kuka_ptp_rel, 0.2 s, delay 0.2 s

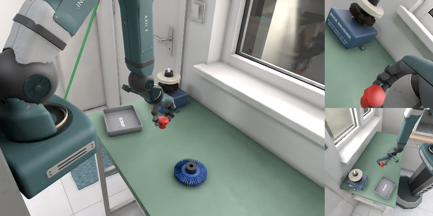R joints 7 38 139 -34 0, 469 -31 101, 1 0 -100, 99 -12 1, 39, tips 15 20 124, 22 73 126, 4 73 126. Torso joints 711. Camera -122 -455 625, 68 49 -55, 60 -80 3

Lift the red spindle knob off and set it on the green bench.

PTP_REL {A1 0.35, A2 4.44, A3 -1.58, A4 -2.86, A5 -0.27}
GRIP(23.5)
